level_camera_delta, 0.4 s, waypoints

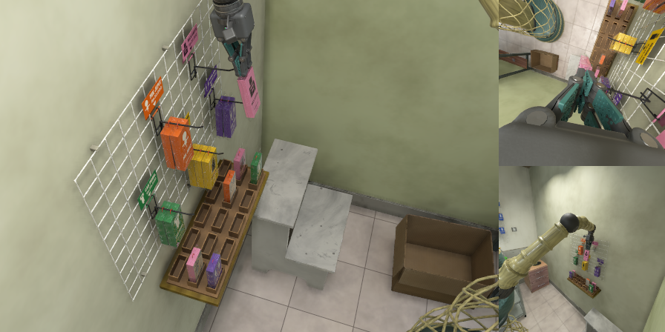R -16 719 883, 18 98 -7, -93 19 31, 0. Base. Camera 1301, 0 78 63, 100 0 0

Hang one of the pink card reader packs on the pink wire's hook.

R468503508501500501499 B500500500
